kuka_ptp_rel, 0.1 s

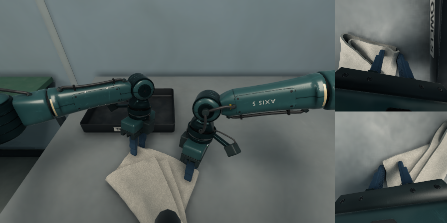R joints 98 29 -113 107 -73 67 9, 365 -67 819, -23 12 -97, -85 46 26, 34. L joints 81 23 -90 85 90 -98 -55, 448 96 818, -22 11 -97, 86 -45 -25, 33. Torso joints 315. Base. Head 0 40. Camera 114 0 1253, 77 0 -64, 0 -100 0

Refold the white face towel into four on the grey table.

R: GRIP(30.8)
L: GRIP(30.1)
